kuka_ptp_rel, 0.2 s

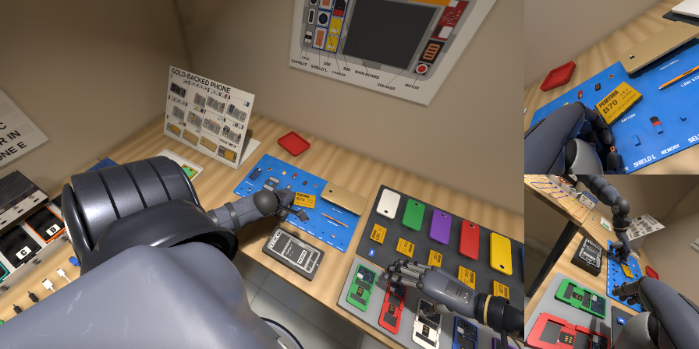R joints 26 25 -35 85 84 -76 -73, 460 -65 89, -4 26 -97, -13 96 26, 96, tips 15 -12 123, 21 106 124, 4 106 125, -13 107 122, -28 104 102. L joints -17 25 -4 109 3 -54 44, 420 321 2, 7 -10 -99, -91 -41 -2, 4, tips 18 -33 106, 18 -61 108, 6 -43 74, -9 -40 66, -21 -39 59. Torso joints 815. Base. Head 51 51. Camera 98 60 717, 39 49 -78, 78 -62 0

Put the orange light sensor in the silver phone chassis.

L: PTP_REL {A1 -0.01, A2 0.03, A3 0.02, A4 -0.01, A5 0.05, A6 0.03, A7 -0.01}
L: GRIP(0.0)
L: SET_thumb({thumb_x -0.1, thumb_y -4.0, thumb_z 1.0})
L: SET_index({index_x 1.2, index_y 4.5, index_z 0.0})
